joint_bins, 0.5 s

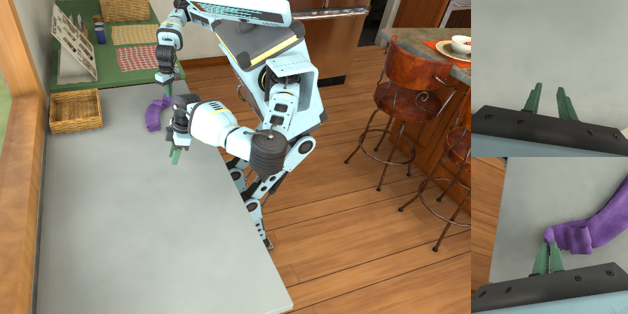R joints 124 68 -118 131 -102 73 -61, 362 -302 842, -1 -1 -100, 82 58 -2, 5. L joints 112 62 -86 127 76 -85 64, 453 266 940, 26 -1 -97, 3 100 0, 30. Torso joints 411. Base. Camera 596 1180 1741, -28 -70 -65, -94 33 5

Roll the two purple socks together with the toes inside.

131 96 134 99 164 155 123 16 128 128 128 128 128 128 128 69 128 128 128 128
